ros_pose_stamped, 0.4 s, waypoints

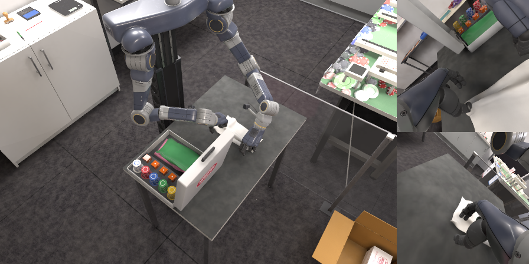R 295 27 39, 0 1 -100, -19 98 1, 44, tips 15 18 124, 23 76 125, 6 76 125, -10 40 66, -21 39 59. L 485 64 39, 0 0 -100, -20 98 0, 43, tips 15 -18 124, 24 -76 125, 6 -76 125, -10 -40 66, -21 -39 59. Base. Camera 1009 -620 1284, -48 36 -80, 62 79 -2
right_pose: {position: {x: 0.2947, y: 0.0269, z: 0.0395}, orientation: {x: -0.097, y: 0.995, z: 0.003, w: 0.000}}
right_gripper: {position: 0.0439}
right_thumb: {thumb_x: 0.0150, thumb_y: 0.0175, thumb_z: 0.1242}
right_index: {index_x: 0.0234, index_y: 0.0763, index_z: 0.1254}
right_middle: {middle_x: 0.0064, middle_y: 0.0765, middle_z: 0.1253}
right_ring: {ring_x: -0.0095, ring_y: 0.0401, ring_z: 0.0658}
right_little: {little_x: -0.0215, little_y: 0.0389, little_z: 0.0593}
left_pose: {position: {x: 0.4847, y: 0.0641, z: 0.0394}, orientation: {x: -0.098, y: 0.995, z: 0.000, w: 0.001}}
left_gripper: {position: 0.0434}
left_thumb: {thumb_x: 0.0148, thumb_y: -0.0177, thumb_z: 0.1241}
left_index: {index_x: 0.0237, index_y: -0.0763, index_z: 0.1251}
left_middle: {middle_x: 0.0063, middle_y: -0.0761, middle_z: 0.1254}
left_ring: {ring_x: -0.0101, ring_y: -0.0403, ring_z: 0.0661}
left_little: {little_x: -0.0212, little_y: -0.0394, little_z: 0.0594}
base: {forward: 0.0000, left: 0.0000, turn_left: 0.000}

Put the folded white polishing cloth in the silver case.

right_pose: {position: {x: 0.3011, y: 0.0347, z: 0.0272}, orientation: {x: -0.098, y: 0.995, z: 0.013, w: -0.004}}
right_gripper: {position: 0.0437}
right_thumb: {thumb_x: 0.0151, thumb_y: 0.0173, thumb_z: 0.1242}
right_index: {index_x: 0.0234, index_y: 0.0764, index_z: 0.1253}
right_middle: {middle_x: 0.0063, middle_y: 0.0765, middle_z: 0.1253}
right_ring: {ring_x: -0.0096, ring_y: 0.0401, ring_z: 0.0657}
right_little: {little_x: -0.0213, little_y: 0.0389, little_z: 0.0594}
left_pose: {position: {x: 0.4799, y: 0.0747, z: 0.0281}, orientation: {x: -0.098, y: 0.995, z: -0.005, w: 0.002}}
left_thumb: {thumb_x: 0.0149, thumb_y: -0.0175, thumb_z: 0.1241}
left_index: {index_x: 0.0236, index_y: -0.0755, index_z: 0.1251}
left_ring: {ring_x: -0.0102, ring_y: -0.0404, ring_z: 0.0662}
left_little: {little_x: -0.0216, little_y: -0.0394, little_z: 0.0594}
base: {forward: 0.0001, left: 0.0000, turn_left: 0.000}
